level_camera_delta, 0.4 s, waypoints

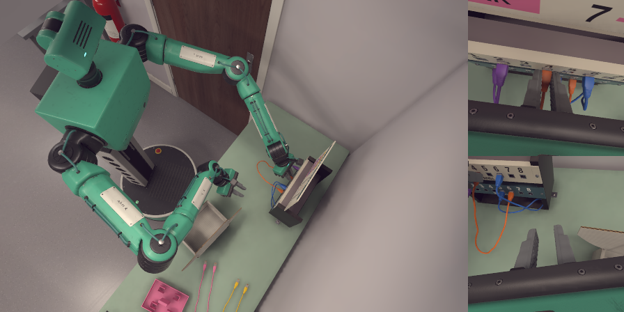R 81 1138 267, 67 71 -22, -32 0 -95, 23. L 320 1213 361, 46 83 -32, -60 1 -80, 12. Base. Camera 1396, 4 93 36, 100 -4 0

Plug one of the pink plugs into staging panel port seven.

R499497498500500500500 L497498501500500501511 B500500500
